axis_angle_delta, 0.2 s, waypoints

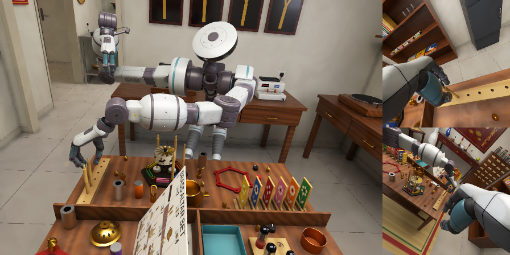R 422 -477 1154, 0 0 -100, 94 34 0, 24, tips 21 35 153, 30 80 155, 6 81 154. L 838 -363 896, 0 0 -100, -48 87 0, 24, tips 21 -36 153, 30 -80 154, 6 -80 154. Base. Camera 1547 155 1475, -88 -15 -44, -21 97 8

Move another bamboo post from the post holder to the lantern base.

right position: 0.0 0.0 0.0; thumb: 0.1 -0.1 0.0; index: 0.0 0.0 0.0; middle: 0.0 0.0 0.0
left position: -0.1 0.0 -2.4; rotation: -0.96 -0.28 0.06 0.1; gripper: 2.4; thumb: 0.0 0.0 0.0; index: 0.0 0.0 0.0; middle: 0.0 -0.1 0.0
base: 0.0 0.0 0.0
